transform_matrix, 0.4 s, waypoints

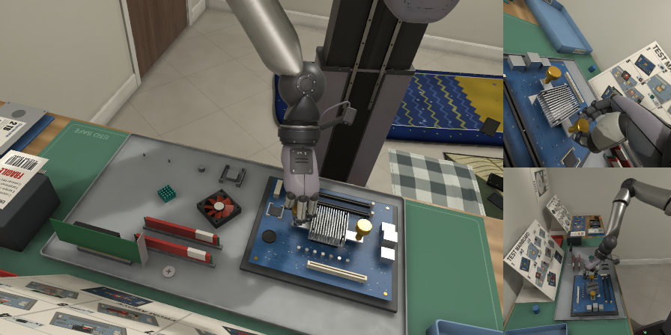R 457 -239 870, -1 1 -100, 100 2 -1, 17, tips 12 24 104, 20 53 105, 5 54 105, -8 35 48. Base. Camera 832 -347 1361, -69 4 -73, 0 100 6
matrix: -0.025 1.000 -0.009 0.457 1.000 0.025 0.009 -0.239 0.009 -0.009 -1.000 0.870; gripper: 0.017; thumb: 0.012 0.024 0.104; index: 0.020 0.053 0.105; middle: 0.005 0.054 0.105; ring: -0.008 0.035 0.048
base: 0.000 0.000 0.000

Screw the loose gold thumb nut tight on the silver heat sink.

matrix: 0.828 0.561 0.000 0.458 0.561 -0.828 0.002 -0.240 0.001 -0.002 -1.000 0.870; gripper: 0.002; thumb: 0.015 0.042 0.097; index: 0.019 0.044 0.102; middle: 0.005 0.044 0.101; ring: -0.008 0.036 0.047
